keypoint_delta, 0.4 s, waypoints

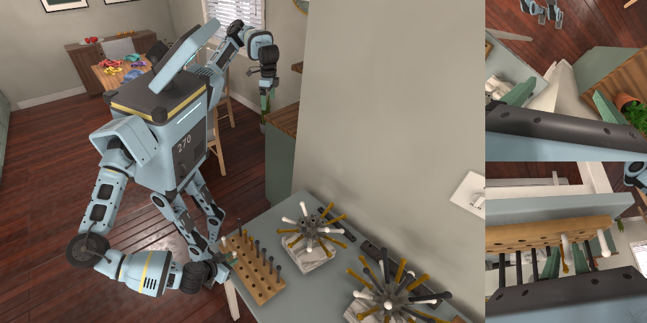R -93 877 486, 52 60 61, -76 0 65, 24. L 87 525 1056, 0 100 0, 39 0 92, 110. Base. Camera 1742, -4 64 77, 100 6 0

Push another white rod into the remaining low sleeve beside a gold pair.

R509511511499499501499499501 L500500500
